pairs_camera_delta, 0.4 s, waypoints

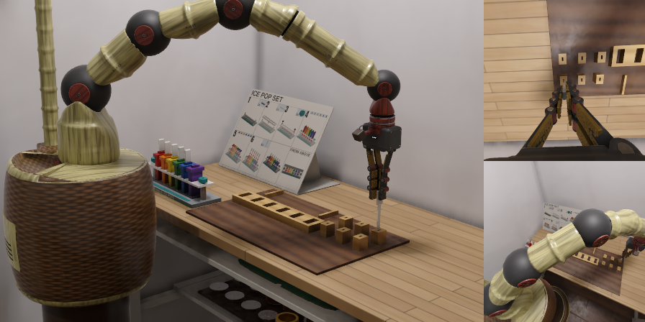R 355 80 1962, 1 96 28, -62 -21 76, 7. Base. Camera 767, 0 -96 -28

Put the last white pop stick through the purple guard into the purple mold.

position x=-128 y=-62 z=+78 rotation rx=-0.3 ry=+0.5 rz=+0.3 grip=-7 | base forward=+0 left=+0 turn_left=+0.0
